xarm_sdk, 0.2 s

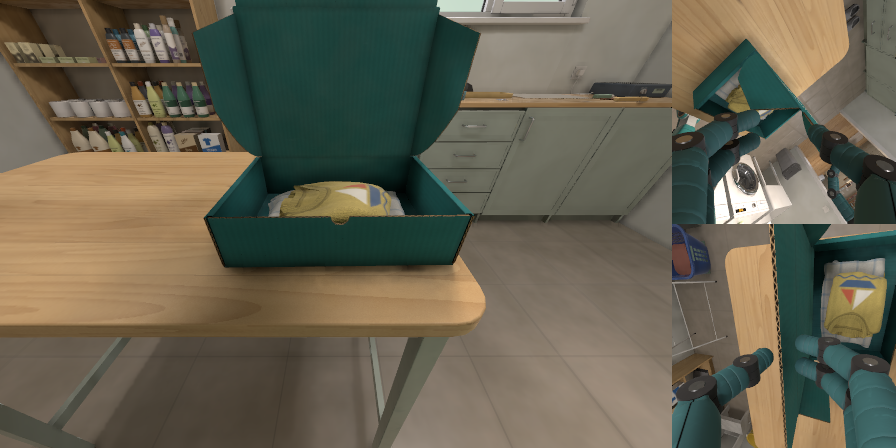R 615 -13 359, 28 1 -96, -96 -2 -28, 19, tips 0 -18 145, 12 18 146, -12 17 146. L 593 213 347, 12 -57 -81, 73 -51 47, 42, tips 0 30 145, 12 -29 147, -12 -29 147. Base. Head 0 34. Camera 196 0 218, 82 0 -57, 0 -100 0
right.set_servo_cartesian([614.6, -12.7, 358.8, -163.6, 0.2, -88.8])
right.set_gripper_position(126)
right.move_thumb(0.0, -18.1, 144.7)
right.move_index(11.5, 18.0, 146.1)
right.move_middle(-11.5, 17.3, 146.3)
left.set_servo_cartesian([593.0, 213.0, 347.1, 150.1, 20.9, 43.4])
left.set_gripper_position(283)
left.move_thumb(0.0, 30.1, 145.5)
left.move_index(11.5, -29.0, 146.8)
left.move_middle(-11.5, -29.0, 146.8)
base.move(0.0, 0.0, 0.0)
head.move(-0.1, 34.5)

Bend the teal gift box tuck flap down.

right.set_servo_cartesian([616.0, -12.7, 354.1, -163.8, 0.1, -89.0])
right.set_gripper_position(131)
right.move_thumb(0.0, -18.9, 145.4)
right.move_index(11.5, 18.1, 147.0)
right.move_middle(-11.5, 18.5, 147.1)
left.set_servo_cartesian([592.7, 212.9, 347.4, 150.1, 20.9, 43.4])
left.move_thumb(0.0, 29.8, 145.2)
left.move_index(11.5, -28.9, 146.9)
left.move_middle(-11.5, -29.2, 147.2)
